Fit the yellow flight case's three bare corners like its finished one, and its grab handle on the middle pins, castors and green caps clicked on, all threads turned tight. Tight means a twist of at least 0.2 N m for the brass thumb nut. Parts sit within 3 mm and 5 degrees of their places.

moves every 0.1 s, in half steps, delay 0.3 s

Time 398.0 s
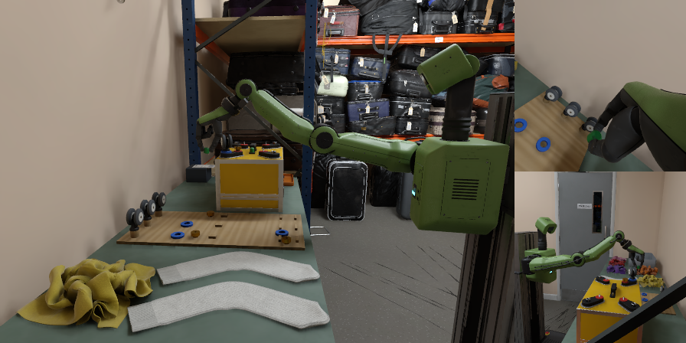C512 R459532505484599506401484499005t516532624i518559626m506545562r490544556e552528505

R508444540500506512500
R511478566497512504500
R513504589497514495500t500519494
R518516598497516492500
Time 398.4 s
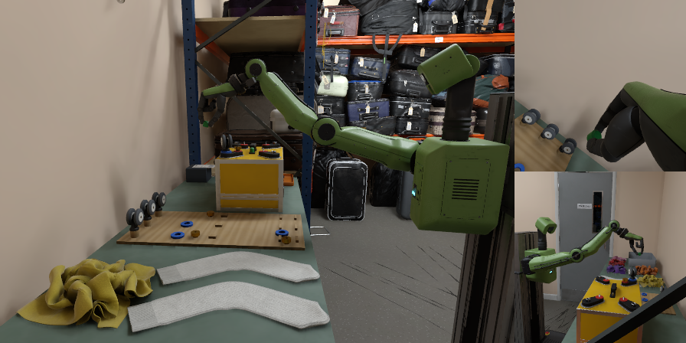C512 R460511509468594508405468501004t520532624i516558625m506545562r490544556e554521507

R524520598495516489500t498519493
R528520599495516489500
R530520599495516489500
R534522598495516489500
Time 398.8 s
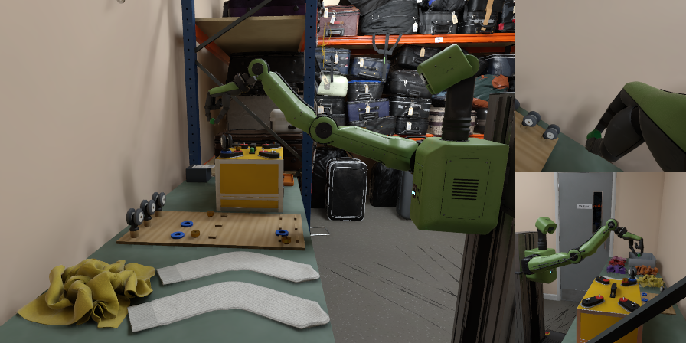C512 R463513526472596508405471511005t521532624i516559625m506545562r490544556e554521514

R538522598494516489500
R541522597494516489500
R545522593493516491500t498519493
R550524590493516491500
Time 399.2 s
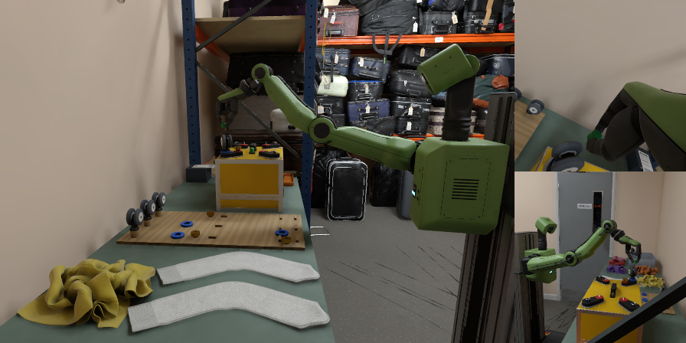C512 R471518547481598508405480524005t519532624i516559625m506545562r490544556e556523524

R554524591494516489500
R554524589493516491500
R559524583493516491500
R560526577493516491500
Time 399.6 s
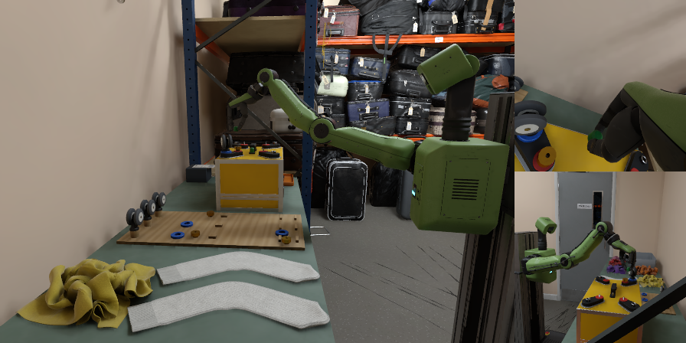C512 R481523567490599504408489537005t517532624i516559625m506545562r490544556e560524535

R548528561495512491500
R534530543497510493500
R519526521499506496500
R509516507
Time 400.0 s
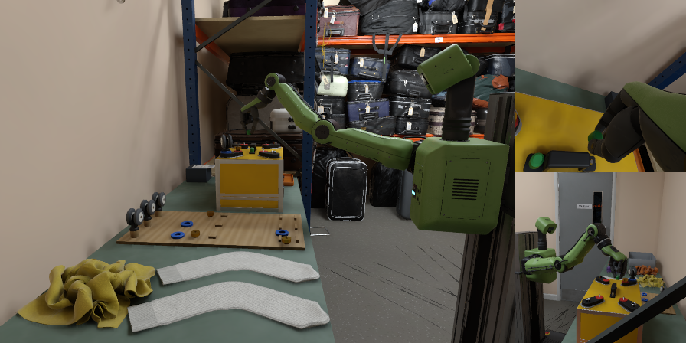C512 R493528585497600500413497548005t517532624i516559625m506545562r490544556e564526545

R502508498500500498500
hold
hold
hold
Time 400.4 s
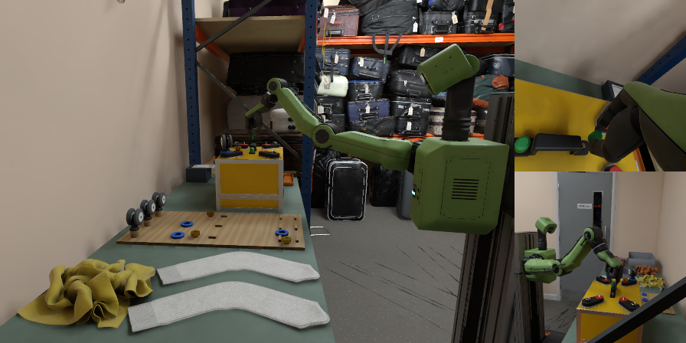C512 R497533589500600500414500552005t517532624i516559625m506545562r490544556e566530549

R500500500
hold
Rt499519494
hold
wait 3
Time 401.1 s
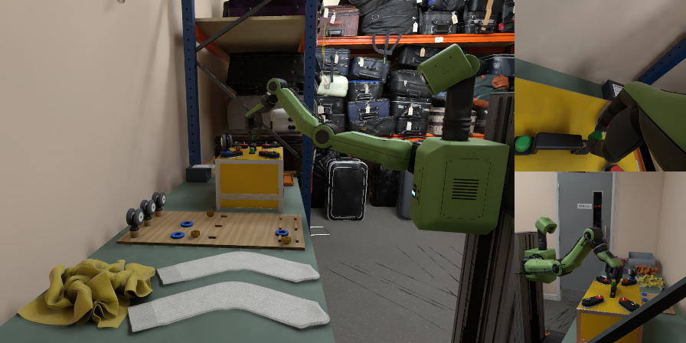C512 R497533589500600499414501552005t516532624i516559625m506545562r490544556e565531548

Rt503520493
hold
hold
R498504500
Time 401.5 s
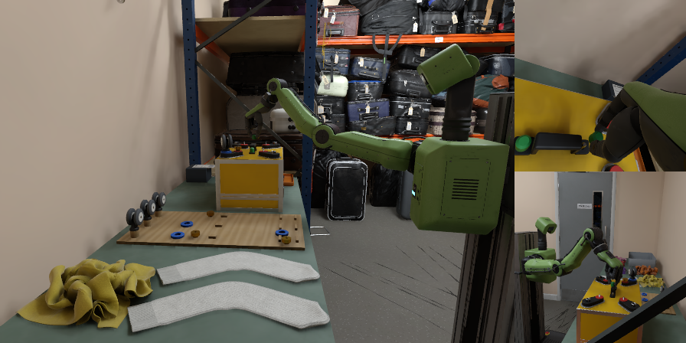C512 R497533589500600499414501552005t514532624i516558625m506545562r490544556e565530549

R498510500500502502500
R498522500500504502500
R498530500500506500500
R498530500500506500500
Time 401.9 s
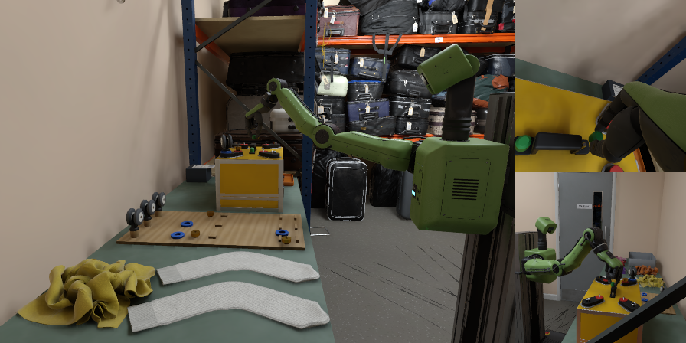C512 R497533589500600500414501552005t514532624i516558625m506545562r490544556e565531549

R498528500500504500500
R500524500500504500500
R500520498t504519493
R500514498500502500500
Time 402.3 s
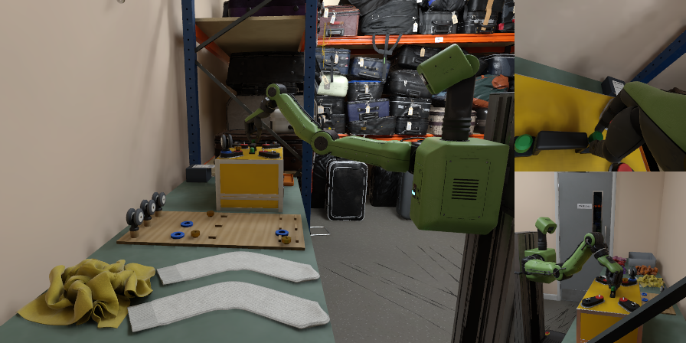C512 R496538589500600500417500555005t514532624i516559625m506545562r490544556e565537549

R498510500
hold
Rt505520494
hold
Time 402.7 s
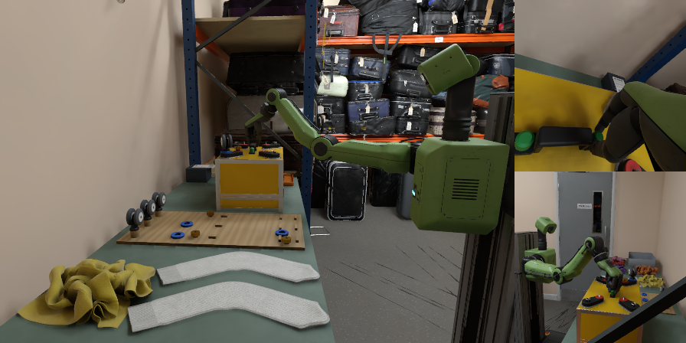C512 R496543589500600500418500557005t514532624i516558625m506545562r490544556e565542549

hold
hold
Rt502510497i501491497
Rt500500499i500499500
